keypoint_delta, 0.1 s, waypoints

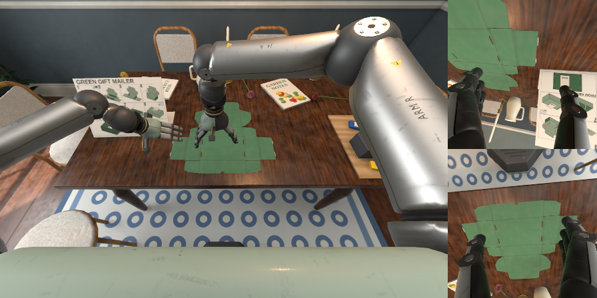R -29 516 400, 0 100 0, -100 0 0, 126, tips 0 -75 145, 23 74 147, 0 74 147, -23 74 147. L -257 560 468, 18 86 47, -98 13 13, 126, tips 0 76 145, 23 -74 147, 0 -74 147, -23 -74 147. Base. Head 0 55. Camera 1498, 0 82 57, 100 0 0

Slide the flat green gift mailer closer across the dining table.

R500500500501499500501499500 L505499504500500498500495507 B500501500 E500500
